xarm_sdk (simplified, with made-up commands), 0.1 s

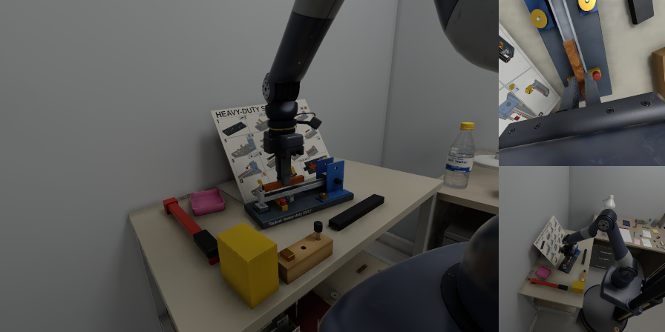R 522 7 93, 0 0 -100, -100 -7 0, 12. Camera 23 268 318, 90 -31 -31, -35 -93 -8
arm.set_servo_cartesian([521.9, 6.6, 92.7, -180.0, 0.1, -85.8])
arm.set_gripper_position(94)

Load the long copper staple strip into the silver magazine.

arm.set_servo_cartesian([522.2, 6.5, 88.2, -180.0, 0.1, -85.8])
arm.set_gripper_position(74)
